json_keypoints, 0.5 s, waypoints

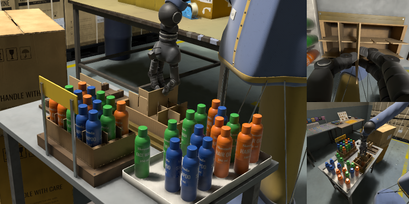R 559 335 159, 3 -5 -100, 49 -87 5, 0, tips 0 -11 176, 15 9 178, -15 10 178. Base. Camera 917 1640 706, -22 -89 -40, -97 23 3
{"arm": {"points": [556.0, 340.4, 279.2, 554.5, 343.4, 158.9, 564.3, 326.0, 160.0], "thumb": [0.0, -10.9, 175.7], "index": [15.2, 9.2, 177.8], "middle": [-15.2, 9.7, 177.6]}, "base": [0.0, 0.0, 0.000]}

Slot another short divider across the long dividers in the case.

{"arm": {"points": [558.4, 342.2, 269.9, 555.7, 344.4, 149.6, 565.5, 327.0, 150.7], "thumb": [0.0, 0.6, 170.2], "index": [15.2, -0.6, 173.7], "middle": [-15.2, -0.3, 173.6]}}
